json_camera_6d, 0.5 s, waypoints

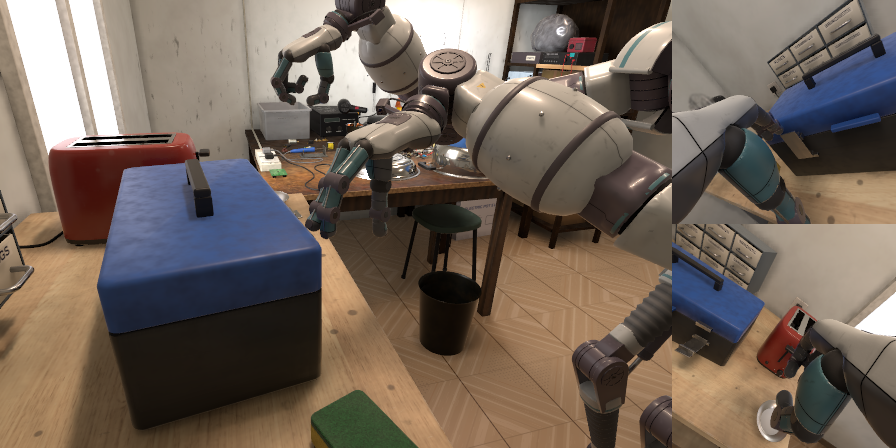R -76 -254 866, -12 93 35, -93 2 -38, 10, tips 24 37 133, 26 80 135, 8 54 93. L 24 -1 541, -24 96 10, 59 6 81, 119, tips 22 14 152, 30 -130 154, 6 -130 154. Camera 361, 1 -92 -39
{"right": {"position": [-0.076, -0.254, 0.866], "rotation": [0.357, 0.371, -0.857, -0.926, 0.023, -0.376], "gripper": 0.010, "thumb": [0.024, 0.037, 0.133], "index": [0.026, 0.080, 0.135], "middle": [0.008, 0.054, 0.093]}, "left": {"position": [0.024, -0.001, 0.541], "rotation": [-0.772, -0.256, 0.582, 0.588, 0.063, 0.807], "gripper": 0.119, "thumb": [0.022, 0.014, 0.152], "index": [0.030, -0.130, 0.154], "middle": [0.006, -0.130, 0.154]}}

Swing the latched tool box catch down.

{"right": {"position": [-0.166, -0.232, 0.801], "rotation": [0.383, 0.366, -0.848, -0.924, 0.129, -0.361], "gripper": 0.010, "thumb": [0.024, 0.037, 0.133], "index": [0.026, 0.080, 0.135], "middle": [0.009, 0.054, 0.093]}, "left": {"position": [0.023, -0.001, 0.541], "rotation": [-0.771, -0.257, 0.582, 0.588, 0.062, 0.806], "gripper": 0.119, "thumb": [0.022, 0.014, 0.152], "index": [0.030, -0.130, 0.154], "middle": [0.006, -0.130, 0.154]}}
